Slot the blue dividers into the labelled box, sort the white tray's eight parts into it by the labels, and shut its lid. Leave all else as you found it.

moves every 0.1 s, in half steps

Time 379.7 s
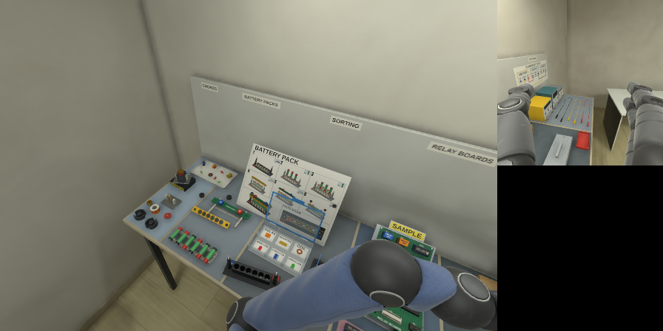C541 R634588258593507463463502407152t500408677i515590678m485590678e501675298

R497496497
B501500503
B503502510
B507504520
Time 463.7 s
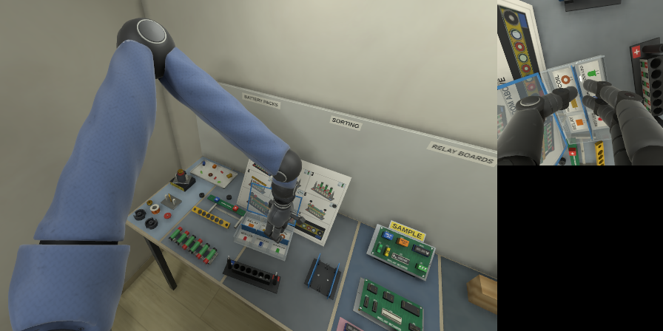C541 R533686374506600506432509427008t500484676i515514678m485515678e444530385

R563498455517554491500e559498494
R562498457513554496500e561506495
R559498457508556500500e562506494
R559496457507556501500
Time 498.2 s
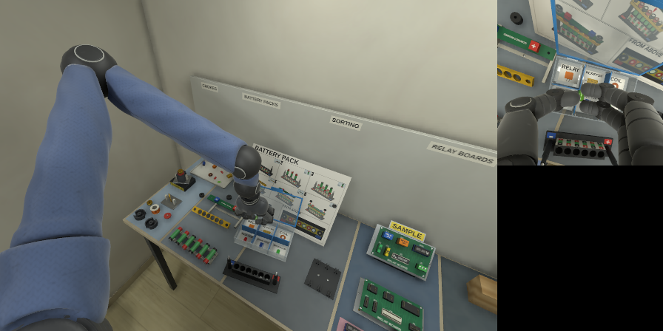C541 R509680386514596526597491479000t500488658i515510659m485510660e407544389

R598504417487522507500e613516527
R598522425475518517500e630528527
R584542440468514524500e630540524
R559562460472512520500e608550519
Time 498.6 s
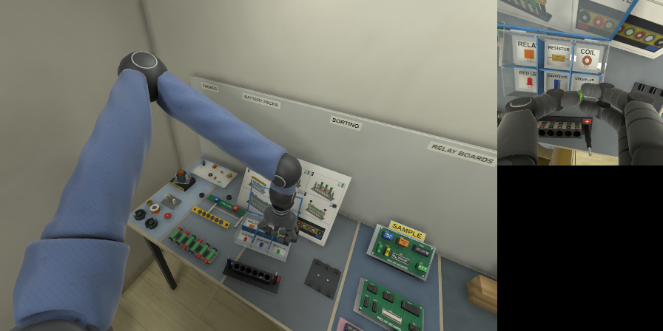C541 R531687370503600506594499466000t500488658i515510659m485510660e435548394

R528570480483510512500
R508558491493506504500
R500540494
R497518497
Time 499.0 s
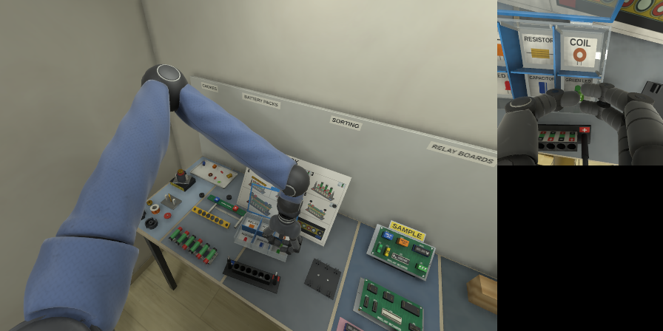C541 R533699368500600500593500463000t500488658i515510659m485510660e445556396

hold
R500502497
hold
Rm500499500
Rt500501500i500500501m500500499
Rt500499500i500501500m500501500
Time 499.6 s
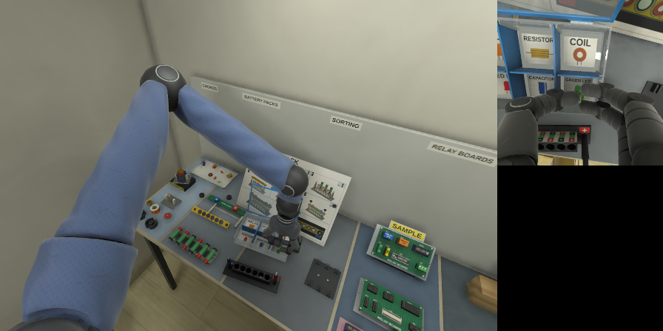C541 R533699368501600500593499463000t500488658i515510659m485510660e444556396

Rt500497500i500503500m500503500
Rt500496500i500505500m500505500
Rt500495500i500507501m500507501
Ri500508502m500508502
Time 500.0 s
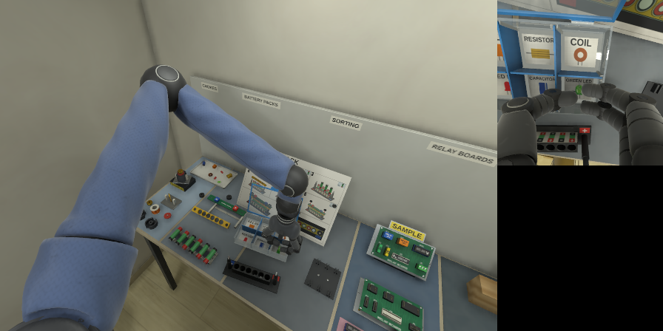C541 R533699368501600500593500463006t500484658i515512658m485512658e444556396

Ri500508502m500508502
Rt500499501i500507502m500507502
hold
R501490496t500499501
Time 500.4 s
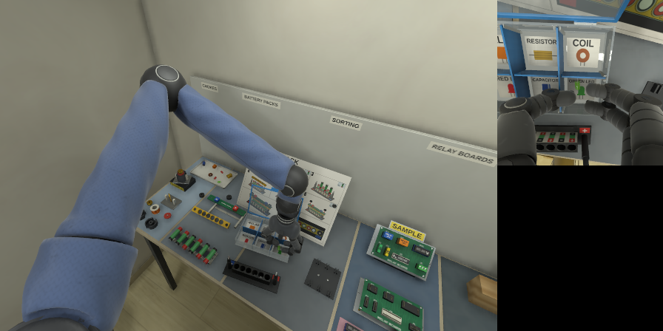C541 R533699368501600500593500463013t500482658i515518659m485518660e444556396

R500464497501502501500i500504502
R493436504506506497500i500500501m500500501
R473414522517516488500i500497500m500498500
R448416542528526483500m500497499
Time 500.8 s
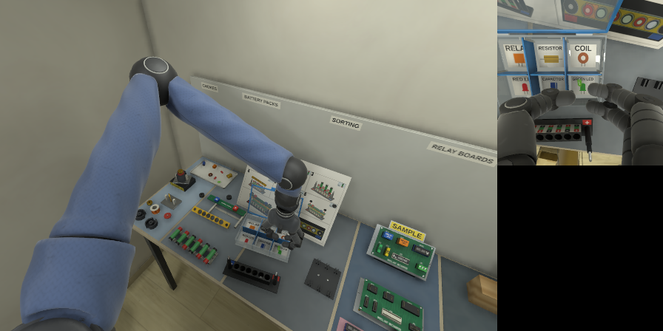C541 R531688370504600506590499457016t500481659i515520661m485520661e436549394

R429444562534534483500
R419474577534538488500e388472477
R415492587525540503500e401480479
R413498589517542514500e411486480
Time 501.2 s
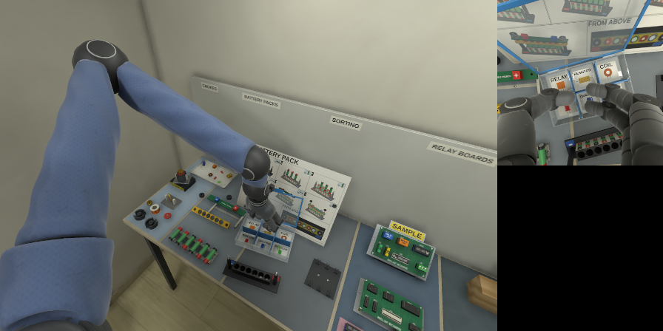C541 R517680384516596524578503437014t500481659i515518661m485518660e412541388

R415498590513544518500e421488478
R415496593513548518500e429488475
R415494593512550520500e437488475
R419496594510550521500e447492479
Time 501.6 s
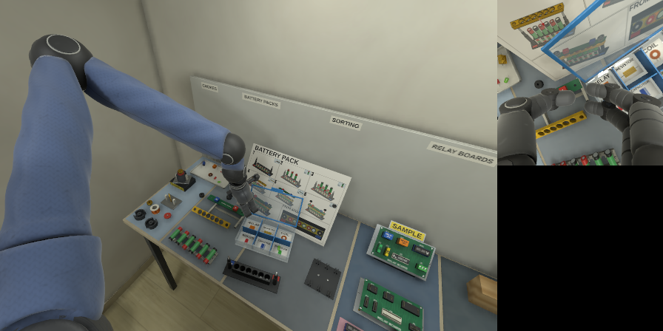C541 R495680407512595529546520414014t500481659i515518661m485518660e395537382

R422496597512550522500e459494482
R425498600512550522500e467492485
R428496603510550521500e476492488
R432494604510550521500e484494490
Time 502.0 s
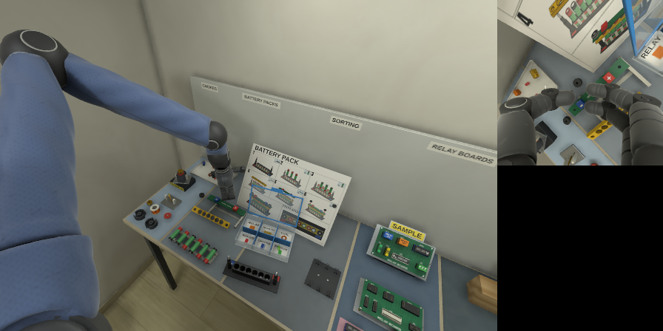C541 R479680430508594532507531405014t500481659i515518661m485518660e387534378

R433494605510548521500e494496494
R435496607510546521500e503500500
R438496607507544521500e510502507
R440498604497542520500e524508515
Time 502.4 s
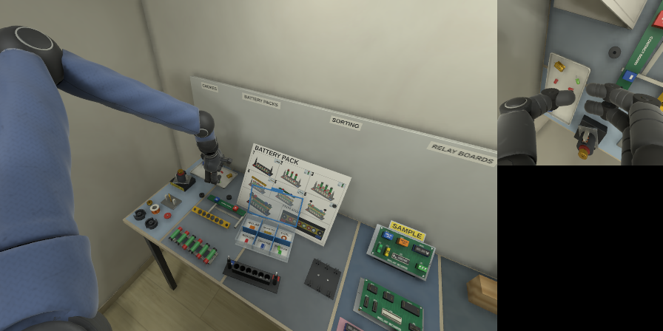C541 R464680454505594535469535411014t500481659i515518661m485518660e386533376

R447504597479534519500e555514529
R454512587463528517500
R468528570456524516500
R477542553456520513500e608582567
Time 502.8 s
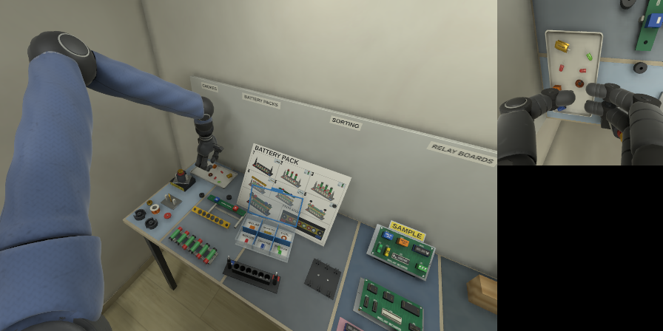C541 R453684472499599511446508416014t500481659i515518661m485518660e401537384

R486548531468516510500e580594558
R493546513480512506500e557578542
R497528500492506503500e538546524
R499506496e524524512
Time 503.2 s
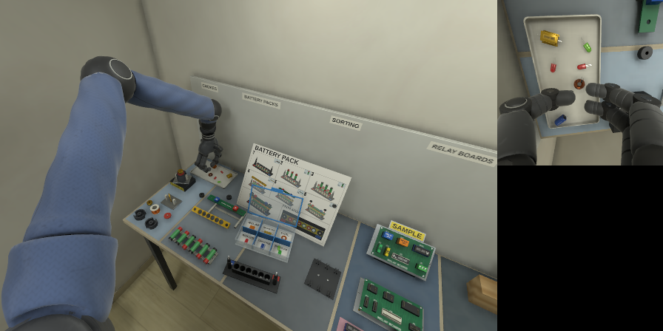C541 R451694477495600493439491421014t500481659i515518661m485518660e412551392

Re516514507
hold
R501502499t500496500i500504500m500504500
R501520499
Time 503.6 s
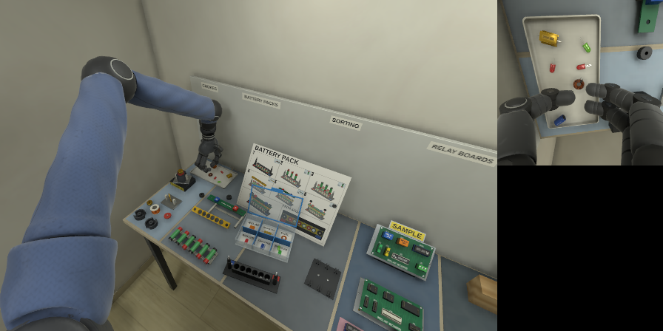C541 R451694476494600493439491421014t500481659i515518661m485518660e413551393

R503538497m500503500
R503540497
R503534497
R501528496
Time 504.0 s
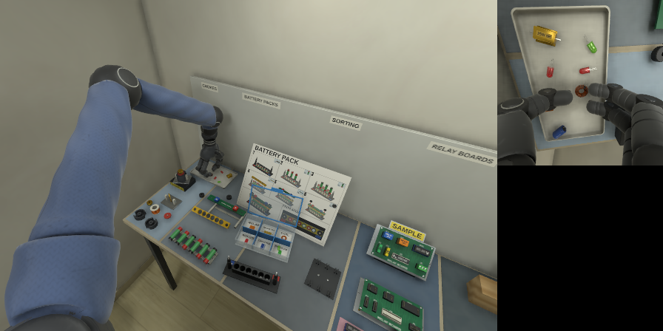C541 R452703477494600493439491421022t500477659i515522661m485521660e413557395

R500524494
R499514496
R499506499
hold
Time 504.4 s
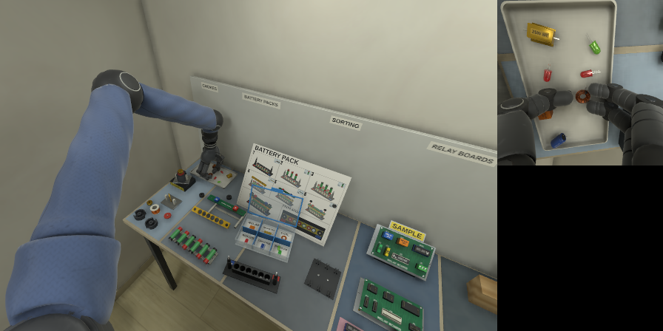C541 R452706477494600494439492421021t500478658i515522661m485521660e413560396

hold
R499500496t500504501i500495499m500496500
R499498496t500505501m500495500
Ri500494500m500495500
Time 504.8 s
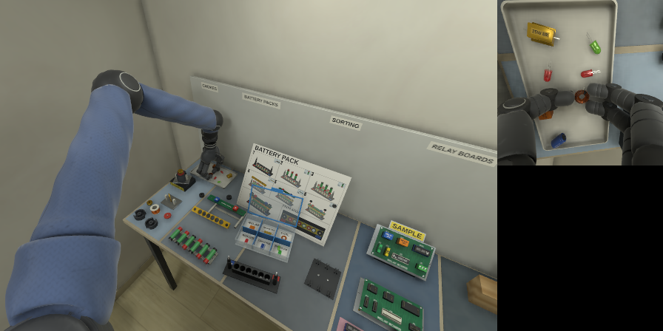C541 R452706477494600494439492421015t500481658i515519660m485519660e413560396

Rt500503501i500495500m500495500
Rt500497501i500501500m500498500
Rt500499500i500499499m500499499
Rt500500499i500498498
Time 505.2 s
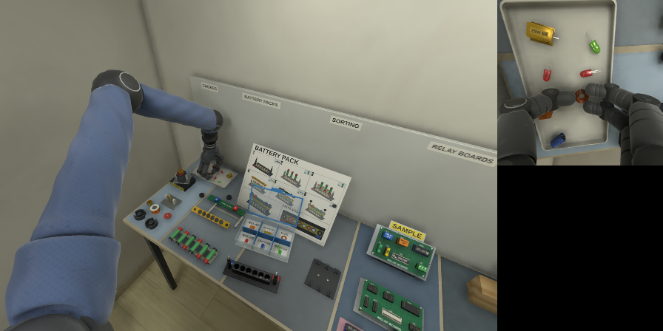C541 R452706477494600494439492421012t500482657i515517660m485516660e413560396

Ri500498499
Rt500502500m500498500
Ri500498499
hold
R499490496i500497499m500498499
